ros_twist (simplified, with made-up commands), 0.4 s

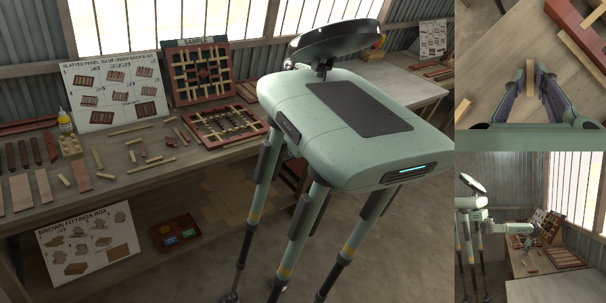R 596 -216 31, -36 23 -91, 53 85 0, 22. Base. Camera -547 612 861, 70 -34 -63, -35 -93 11

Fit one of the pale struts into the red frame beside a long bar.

twist: {linear: {x: 0.000, y: 0.000, z: -0.001}, angular: {x: 0.00, y: 0.00, z: 0.00}}
gripper: {position: 0.000}
cmd_vel: {linear: {x: 0.000, y: 0.000}, angular: {z: 0.000}}
